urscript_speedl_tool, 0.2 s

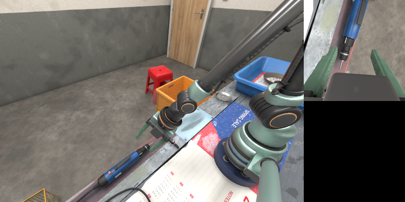R -24 412 248, -48 88 4, -73 -43 53, 59. Camera 1256, 0 65 76, 100 0 0

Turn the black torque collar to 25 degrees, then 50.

speedl(in_tool([-0.035, -0.043, 0.077, 0.12, -0.09, 0.80]), a=5)
rq_move(67)
